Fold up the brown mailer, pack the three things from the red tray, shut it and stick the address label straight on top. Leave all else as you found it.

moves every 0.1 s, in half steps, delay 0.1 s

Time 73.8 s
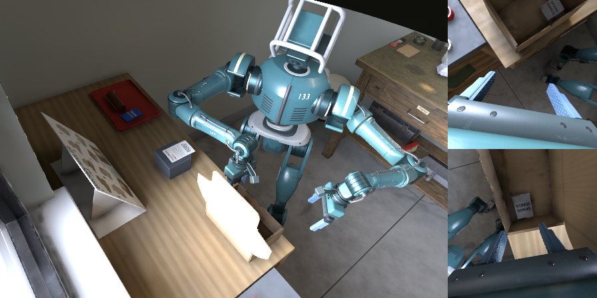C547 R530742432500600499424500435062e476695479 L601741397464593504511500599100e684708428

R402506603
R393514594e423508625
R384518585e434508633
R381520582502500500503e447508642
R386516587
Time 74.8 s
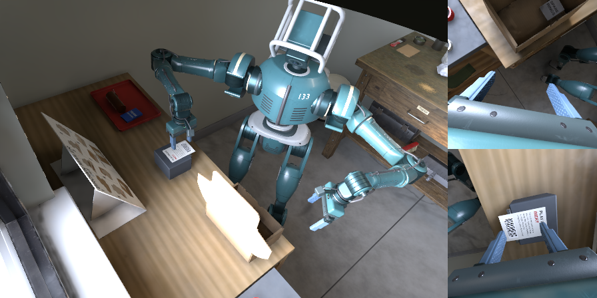C547 R477747478500600500423500436065e457698551 L601741397464593504511500599100e684708428

R396504600500502500500
R398504602
R398504600e548500591
R398504600e545504571
R396504600e539504555
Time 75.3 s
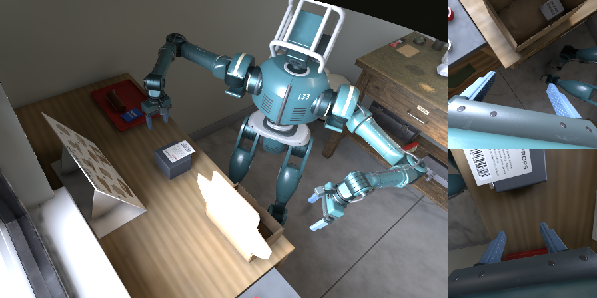C547 R450748505501600499423500436065e469697578 L601741397464593504511500599100e684708428

R396504600502502502500e534496542
R396504600e526500533
R396504600
R396504600
R396504600
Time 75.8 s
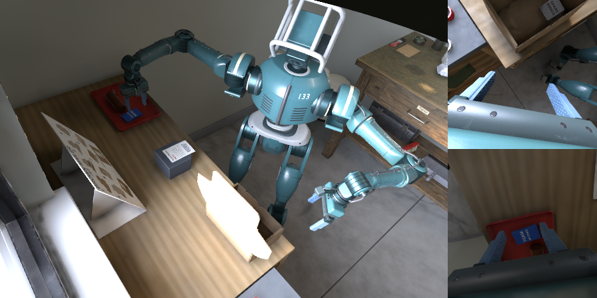C547 R423749531501600500422500437065e475697585 L601741397464593504511500599100e684708428

R398506598
R399514594500502502500e479504476
R407538591e474510469
R422556581
R452542550
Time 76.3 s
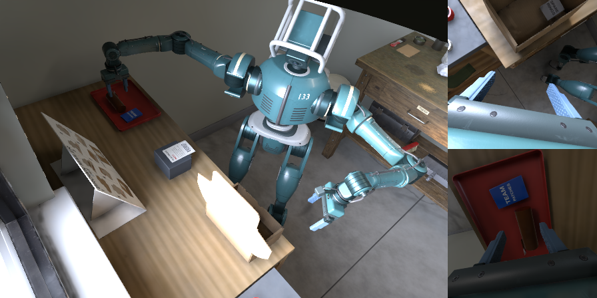C547 R399756556501600500421500438065e470698579 L601741397465593504511500599100e684708428

R480516517
hold
hold
hold
hold
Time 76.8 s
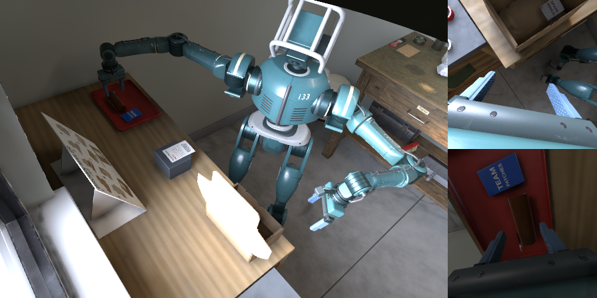C547 R396758558500600500422500438065e469698577 L601741397465593504511500599100e684708428

R499500496
R499500494
hold
hold
hold
R494530501484498518500
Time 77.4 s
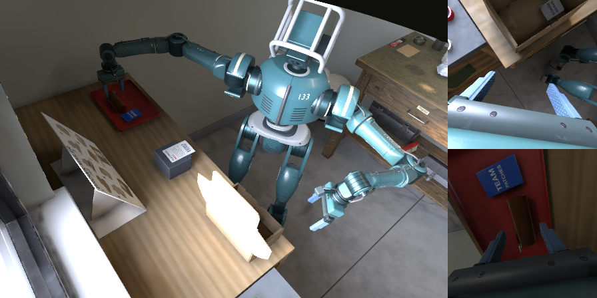C547 R396758558500600500422500438065e469698577 L601741397465593504511500599100e684708428

R490558501470498534500
R495566505475498527500
R498556500
R500542498499500504500
R500528500498500502460
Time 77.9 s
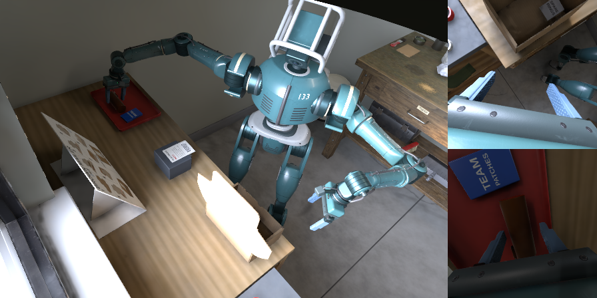C547 R395773558483597486424478438065e475702585 L601741397465593504511500599100e684708428

R500514502500500500460
R500504500500500500460
R500500500500500500460
R500498502500500500460
R500498500500500500490
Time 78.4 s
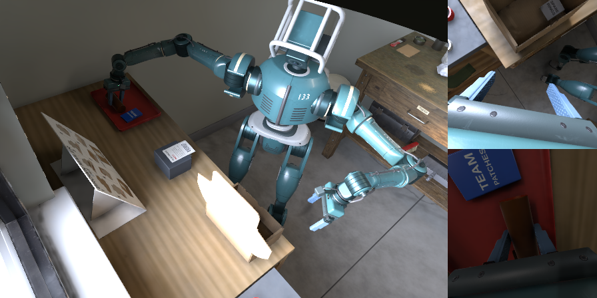C547 R395774558483597485424478438044e475702585 L601741397465593504511500599100e684708428

R500500500500500500490
R500500500500500500490
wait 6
R500498502
hold
hold
hold
R500488500
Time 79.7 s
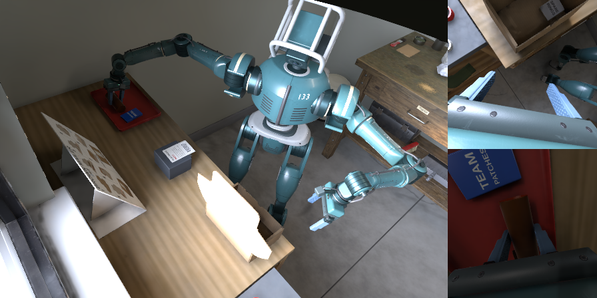C547 R395773558483597485424478438044e475702585 L601741397465593504511500599100e684708428

R502470498
R511430491e512490515
R524396479e521484524
R547394456500498500500
R570420433
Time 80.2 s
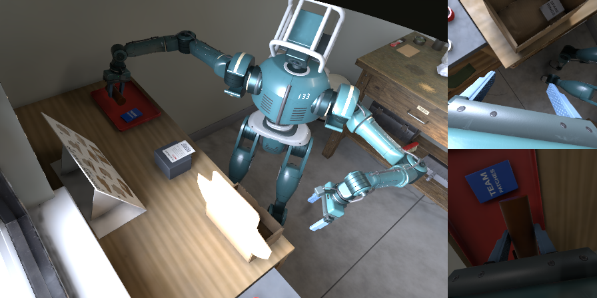C547 R402753552482597486425477438044e480698589 L601741397465593504511500599100e684708428

R588456412500496500500
R597482403
R602496396500496498500e509498507
R603500394500496498500e498502498
R603502394e489502491
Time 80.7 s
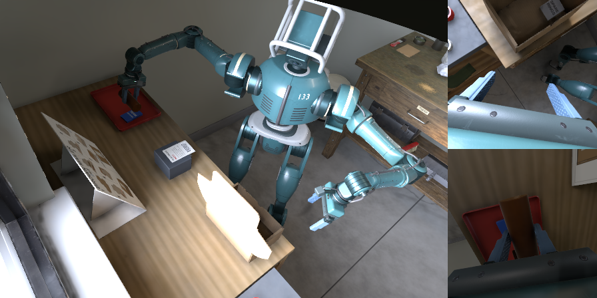C547 R427749526482597486427477436044e484696593 L601741397465593504511500599100e684708428

R603500394500496500500e477494481
R601500392e461500465
R597500389500496498500
R588500384500496498500
R584500380
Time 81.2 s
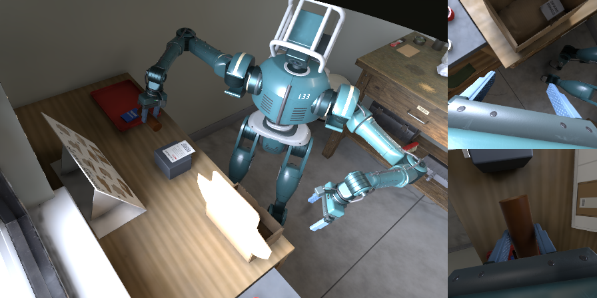C547 R449748501483597486429478434044e473696582 L601741397465593504511500599100e684708428

R581500379500496500500
R582500381500496500500
R589498388500496500500
R597498393
R609498404500496500500e469510353
